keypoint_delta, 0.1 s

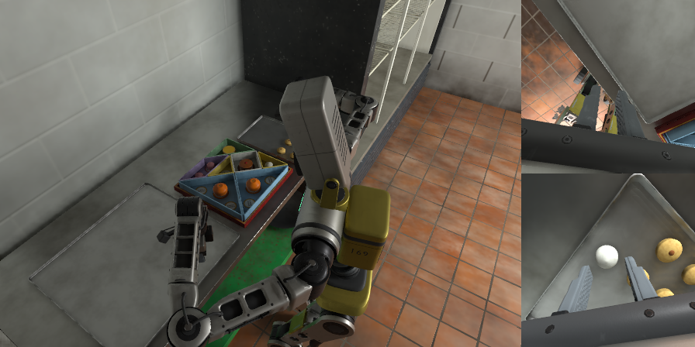R 146 977 1283, 0 100 0, 32 0 -95, 45. L -189 900 573, 0 100 0, -14 0 99, 22. Base. Camera 1031, -1 70 71, 100 1 0

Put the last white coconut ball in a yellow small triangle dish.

R501500500499500501498501501 L500500500 B500500500
